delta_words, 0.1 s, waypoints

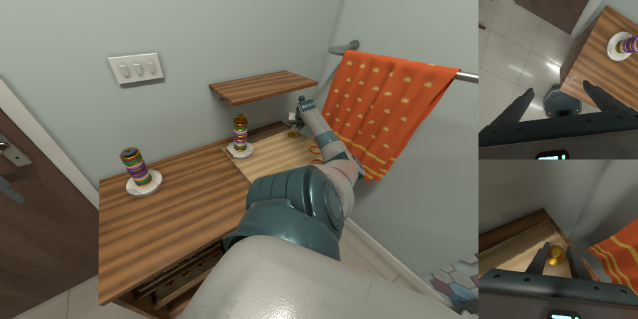R 336 545 908, 12 76 63, 98 0 -18, 46. L -493 299 156, 0 100 0, 40 0 92, 128. Base. Head -66 41. Camera 604, 0 66 75, 100 0 0

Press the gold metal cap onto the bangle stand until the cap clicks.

R left 2 down 2 tipaway 0 close 1 L right 0 tipaway 0 B500500500 E501500
